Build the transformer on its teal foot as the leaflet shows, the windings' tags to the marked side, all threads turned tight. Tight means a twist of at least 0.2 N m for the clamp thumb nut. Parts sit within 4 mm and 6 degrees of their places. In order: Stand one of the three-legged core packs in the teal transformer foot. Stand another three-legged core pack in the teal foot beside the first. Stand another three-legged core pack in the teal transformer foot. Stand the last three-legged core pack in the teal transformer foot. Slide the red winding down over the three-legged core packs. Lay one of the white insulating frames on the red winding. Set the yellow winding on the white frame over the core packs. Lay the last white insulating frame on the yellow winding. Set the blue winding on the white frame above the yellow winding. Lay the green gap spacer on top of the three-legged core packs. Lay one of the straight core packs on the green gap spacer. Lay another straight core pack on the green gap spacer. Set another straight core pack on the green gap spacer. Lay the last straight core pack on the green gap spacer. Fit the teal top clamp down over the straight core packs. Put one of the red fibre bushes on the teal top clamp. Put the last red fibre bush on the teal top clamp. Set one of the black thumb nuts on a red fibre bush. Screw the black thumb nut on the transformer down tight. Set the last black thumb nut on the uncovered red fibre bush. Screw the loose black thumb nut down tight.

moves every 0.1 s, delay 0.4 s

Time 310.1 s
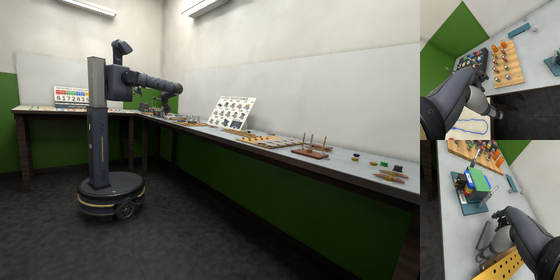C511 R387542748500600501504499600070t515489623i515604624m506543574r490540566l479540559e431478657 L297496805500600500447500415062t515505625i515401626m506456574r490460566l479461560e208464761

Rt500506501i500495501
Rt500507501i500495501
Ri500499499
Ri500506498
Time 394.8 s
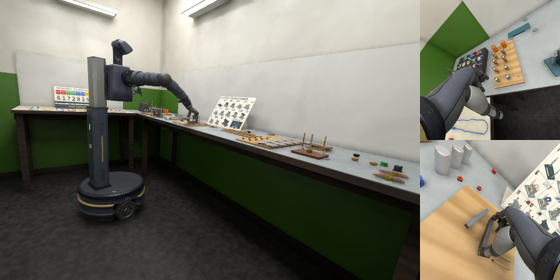C511 R465542673501600500577499564054t515500625i516595627m506543570r490540562l479539556e422468585 L297496805500600500447500415062t515505625i515401626m506456574r490460566l479461560e208464761

Ri500484502m500500497r500501497l500501498
R500498500
R500496500
R500493500m500501498r499501499l500501499
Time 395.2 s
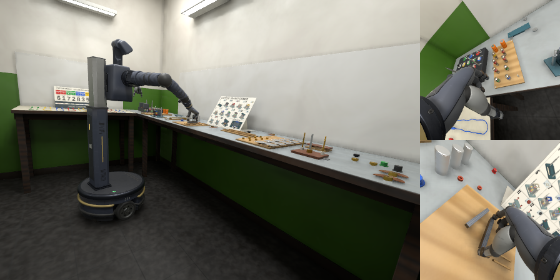C511 R465543673500600500577499564053t516501625i515595626m506543566r491540559l479540554e422468585 L297496805500600500447500415062t515505625i515401626m506456574r490460566l479461560e208464761

R500490500
R500486500
R499480500m500501499r500501499l500501499
R499472500
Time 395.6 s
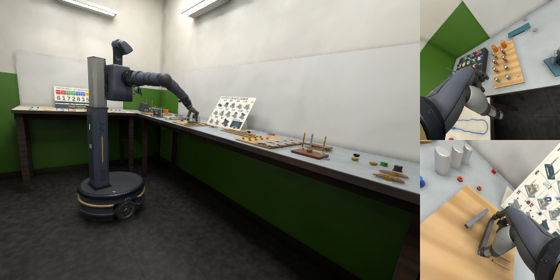C511 R465541673500600500577499564054t516501625i515595627m506544564r490541557l478541552e421468585 L297496805500600500447500415062t515505625i515401626m506456574r490460566l479461560e208464761

R499466501
R497463503500499500500
R494464505500497500500
R489467510500495500500
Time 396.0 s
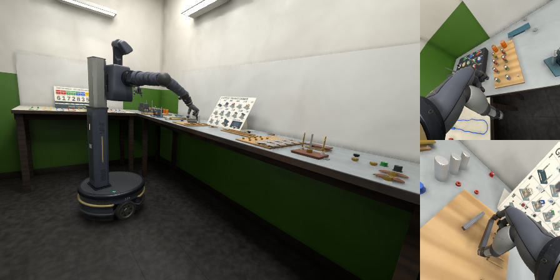C511 R465531673501600501577499564054t516501625i515595627m506545562r490542556l478542551e420467583 L297496805500600500447500415062t515505625i515401626m506456574r490460566l479461560e208464761

R483472515500493500500
R478480520500490500500
R475486523500489500500
R473493524500488500500
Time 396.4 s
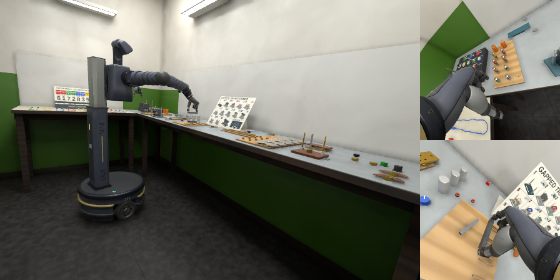C511 R463518676501600501574499567054t516501625i515595627m506545562r490542556l478542551e419465582 L297496805500600500447500415062t515505625i515401626m506456574r490460566l479461560e208464761

R472497525500488500500e509496514 Le500500501
R472499525500488500500
R472498525500488500500
R471501524500487501500
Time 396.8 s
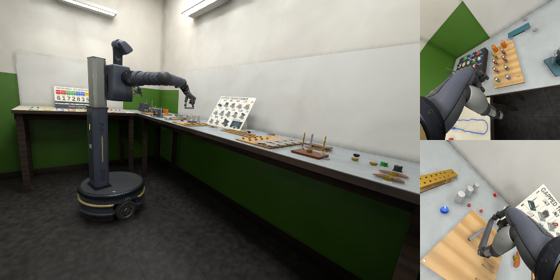C511 R453511685501600501563499578054t516501625i515595627m506545562r490542556l478542551e422465586 L297496805500600500447500415062t515505625i515401626m506456574r490460566l479461560e208464761

R472500525500487501500
R472500525500488500500
R472500525501488500500
R472499525501488500500
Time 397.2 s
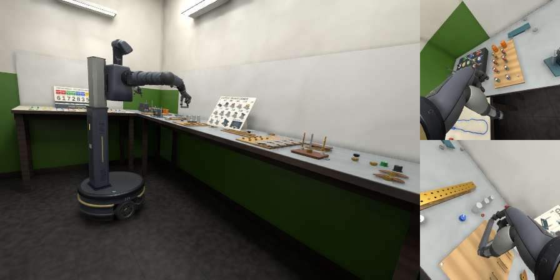C511 R439511697501600501545499589054t516501625i515595627m506545562r490542556l478542551e426464593 L297496805500600500447500415062t515505625i515401626m506456574r490460566l479461560e208464761

R472499524500488500500e508495525
R472500524500488500500
R472499525500487500500t499517500i501483502r500501500
R472499525500487501500
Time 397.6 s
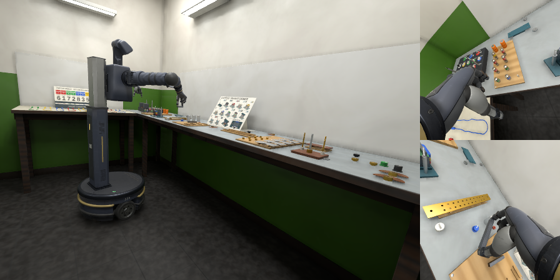C511 R429511707501600501531499595054t516501625i515595627m506545562r490542556l478542551e431464603 L297496805500600500447500415062t515505625i515401626m506456574r490460566l479461560e208464761

R473500525501488500500
R472500525501488500500
R472499525500488500500
R472499525500488500500
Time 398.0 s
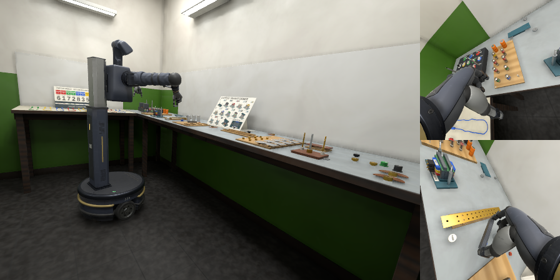C511 R415511719500600501510499599054t515501624i515595627m506545562r490543556l478542551e434462615 L297496805500600500447500415062t515505625i515401626m506456574r490460566l479461560e208465761

R472500525500488500500
R472500524500488500500e499497533
R472499524501487500500t502517501e497495533
R472499525501487500500
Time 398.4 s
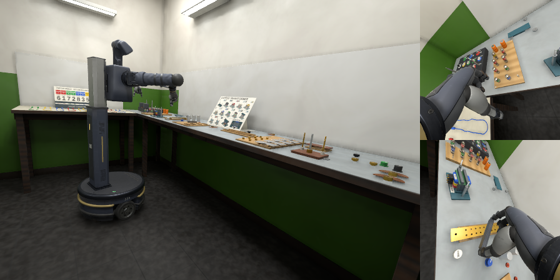C511 R405511729500600501494499600054t514501624i515595627m506545562r490543556l478542551e436462629 L297496805500600500447500415062t515505625i515401626m506456574r490460566l479461560e208465761

R472500525500488501500
R472499525500488501500
R473499524501488500500
R473499524501488500500
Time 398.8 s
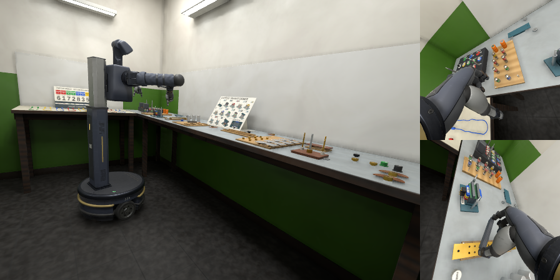C511 R393511739500600501475499597054t515501625i515595627m506545562r490543556l478542551e435461644 L297496805500600500447500415062t515505625i515401626m506456574r490460566l479461560e208465761

R472500524500488500500
R472500525500488500500e485501535
R472500525500488500500e484501533 Le500498500
R472500525501488500500e482502533
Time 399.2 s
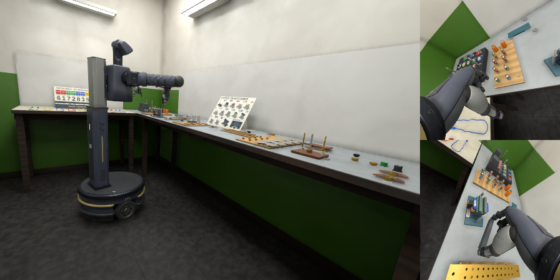C511 R380511752499600501456499590054t515501625i515595627m506545562r490543556l478542551e431462658 L297496805500600500447500415062t515505625i515401626m506456574r490460566l479461560e208465761

R472501524501488500500
R473504523500488500500
R475506522500489500500
R483510516501492500500
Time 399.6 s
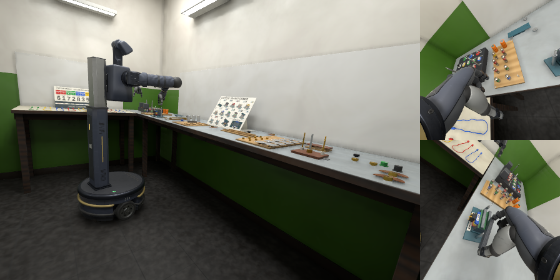C511 R367512763500600501441499581054t515501625i515595627m506545562r490543556l478542551e424463673 L297496805500600500447500415062t515505625i515401626m506456574r490460566l479461560e208464761

R491511508501496500500
R497507502
R500502500
hold
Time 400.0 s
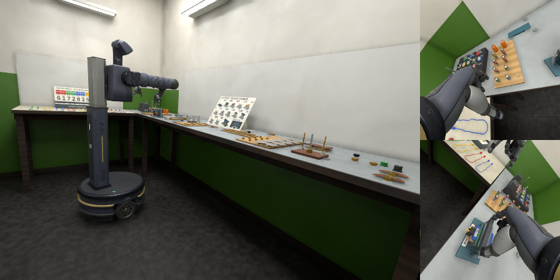C511 R359515770500600501430499572054t515501625i515595627m506545562r490543556l478542551e416467685 L297496805500600500447500415062t515505625i515401626m506456574r490460566l479461560e208465761

hold
hold
hold
hold
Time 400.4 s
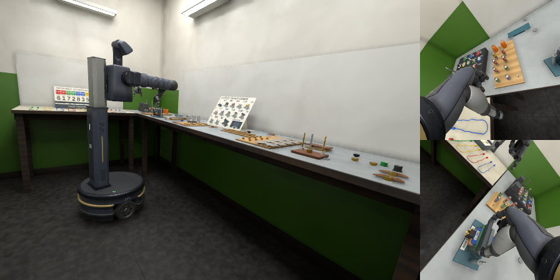C511 R358516771500600501430499571054t515501625i515595627m506545562r490543556l478542551e415468686 L297496805500600500447500415062t515505625i515401626m506456574r490460566l479461560e208465761

R500507499
R500516500499499500500
R500523500
R500524500e498510501
R501518501
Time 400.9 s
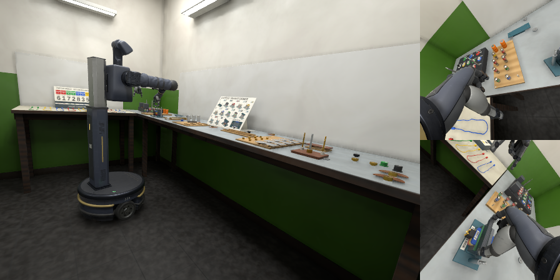C511 R358517771500600501430499571054t515501625i515595627m506545562r490543556l478542551e415469686 L297496805500600500447500415062t515505625i515401626m506456574r490460566l479461560e208465761

R503508502
R504503503
R503500503
hold
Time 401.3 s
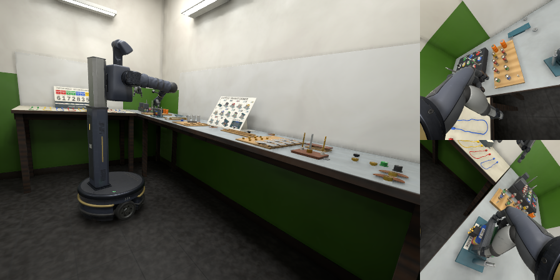C511 R358527771499600500429500571054t515501625i515595627m506545562r490543556l478542551e415473686 L297496805500600500447500415062t515505625i515401626m506456574r490460566l479461560e208464761

R501500500
hold
hold
R500500500t500509500i500492501
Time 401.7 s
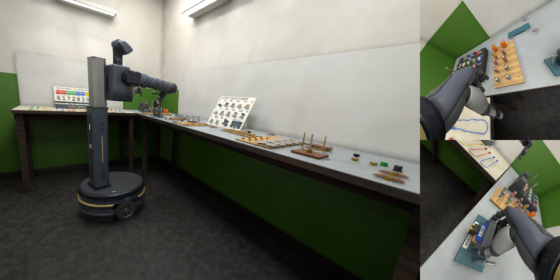C511 R360528772500600500429500571055t516500625i515595627m506545562r490543556l478542551e414474686 L297496805500600500447500415062t515505625i515401626m506456574r490460566l479461560e208464761

Rt500501500i500499500
Rt500499500i500501500
Rt500499500i500502500
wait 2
R500496500i500499500
R500489500
R501477499t500500501i500499500
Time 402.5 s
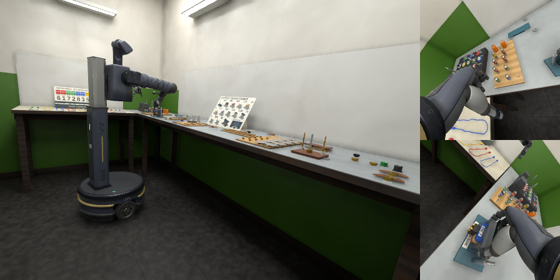C511 R360528772500600500429499571058t516498624i515598626m506545562r490543556l478542551e414474686 L297496805500600500447500415062t515505625i515401626m506456574r490460566l479461560e208464761

R502464498
R507456492500504501500t500497500i500504499m500499504r500498503l501498502e509475492
R515457484500510501500t500496500i500505499m500498507r500497504l500499503e517469480
R525467473500517500500t500491498i500511497m500499508r500498506l501498506e525473466
R536481462500524500500i500510497m500499507l500499504e530480453
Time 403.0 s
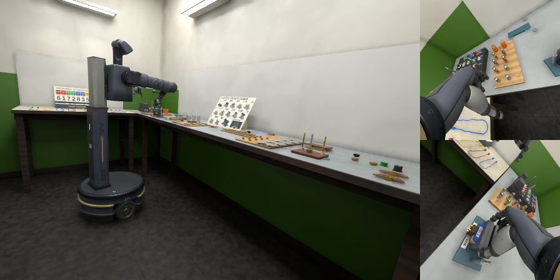C511 R360521772500600500429499571056t516498625i515593627m506545562r490543556l478542551e415470686 L297496805500600500447500415062t515505625i515401626m506456574r490460566l479461560e208464761

R543492455499528500500m500500505e530482444
R545497452499530500500r500500502l500500502
R545500451499531500500r500500502
R546500451499531500500i500504499m500500501r500500502
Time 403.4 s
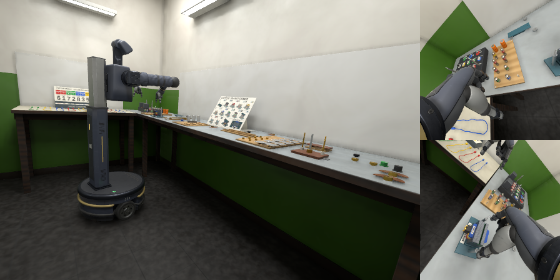C511 R370504761499600501448499585066t515491624i515600625m506543571r490540562l479540556e425459672 L297496805500600500447500415062t515505625i515401626m506456574r490460566l479461560e208464761

R546500452499531500500r500500502l500500501
R546501452499531500500r500500502l500500501e506500445
R547501452499531500500e502500445
R547500452499531500500e498502448
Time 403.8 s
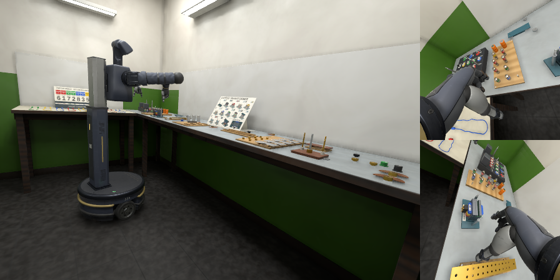C511 R389504740500600501491499600069t516489623i515602625m506543574r490540564l478540558e434455646 L297496805500600500447500415062t515505625i515401626m506456574r490460566l479461560e208464761

R546500451499531500500l501499501e495506449
R547500451499531499500e492506452
R547501452499531499500
R545500455499530500500
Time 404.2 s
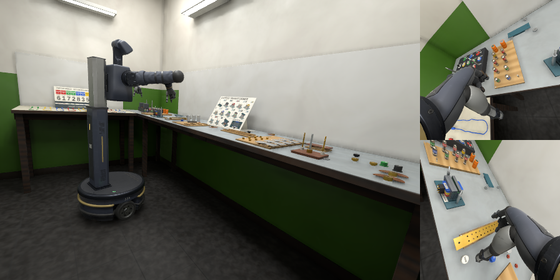C511 R406504722499600501530499595070t516489623i515605624m506543574r490540566l478540559e435456622 L297496805500600500447500415062t515505625i515401626m506456574r490460566l479461560e208464761

R540500459498526500500
R533500466498522500500
R525501475499516500500
R516501485499510500500
